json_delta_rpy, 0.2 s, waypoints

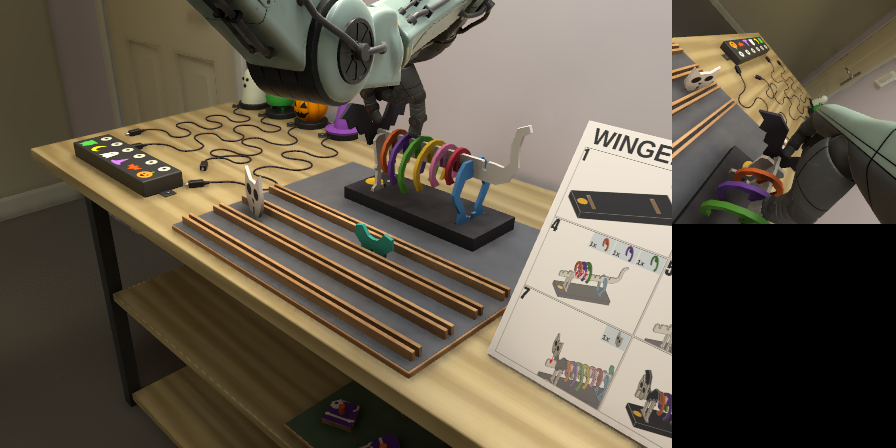R 604 478 151, 18 13 -98, -33 94 7, 41, tips 19 15 149, 19 98 150, 8 53 89, -13 48 80. Base. Camera 108 -402 464, 36 82 -44, 91 -41 -1

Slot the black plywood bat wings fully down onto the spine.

{"arm": {"position": {"x": -1.3, "y": -1.1, "z": -19.9}, "rotation": {"roll": -0.9, "pitch": 0.6, "yaw": 0.5}, "grip": 0.44, "thumb": {"thumb_x": 2.8, "thumb_y": -9.0, "thumb_z": 1.0}, "index": {"index_x": 0.6, "index_y": 0.9, "index_z": 0.7}, "middle": {"middle_x": 0.0, "middle_y": 0.0, "middle_z": 0.1}, "ring": {"ring_x": 0.0, "ring_y": -0.1, "ring_z": -0.6}}, "base": {"forward": 0.4, "left": 0.0, "turn_left": 0.0}}
